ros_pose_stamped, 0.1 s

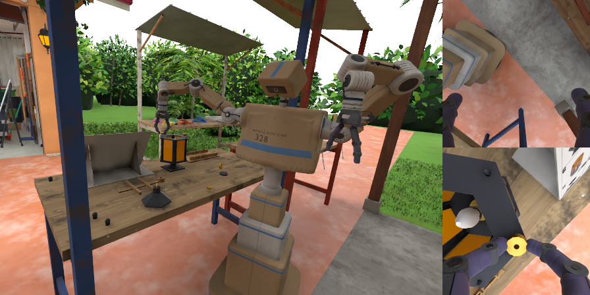R 85 -754 241, 0 -1 -100, 35 -94 1, 18, tips 0 -17 146, 0 18 146. L 315 284 360, 0 0 -100, 82 57 0, 126, tips 0 75 146, 0 -74 147. Base. Camera 1135 238 515, -86 -44 -24, -47 88 9
right_pose: {position: {x: 0.0851, y: -0.7541, z: 0.2407}, orientation: {x: 0.984, y: 0.180, z: 0.000, w: 0.003}}
right_gripper: {position: 0.0184}
right_thumb: {thumb_x: 0.0000, thumb_y: -0.0173, thumb_z: 0.1458}
right_index: {index_x: 0.0000, index_y: 0.0176, index_z: 0.1460}
left_pose: {position: {x: 0.3147, y: 0.2836, z: 0.3595}, orientation: {x: 0.462, y: 0.887, z: 0.001, w: 0.001}}
left_gripper: {position: 0.1261}
left_thumb: {thumb_x: 0.0000, thumb_y: 0.0750, thumb_z: 0.1462}
left_index: {index_x: 0.0000, index_y: -0.0740, index_z: 0.1466}
base: {forward: 0.0000, left: 0.0000, turn_left: 0.000}

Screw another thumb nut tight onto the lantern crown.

right_pose: {position: {x: 0.0856, y: -0.7545, z: 0.2400}, orientation: {x: 1.000, y: -0.011, z: -0.002, w: 0.002}}
right_gripper: {position: 0.0205}
right_thumb: {thumb_x: 0.0000, thumb_y: -0.0194, thumb_z: 0.1459}
right_index: {index_x: 0.0000, index_y: 0.0197, index_z: 0.1461}
left_pose: {position: {x: 0.3146, y: 0.2837, z: 0.3593}, orientation: {x: 0.462, y: 0.887, z: 0.000, w: 0.001}}
left_thumb: {thumb_x: 0.0000, thumb_y: 0.0750, thumb_z: 0.1461}
base: {forward: -0.0002, left: 0.0000, turn_left: 0.001}
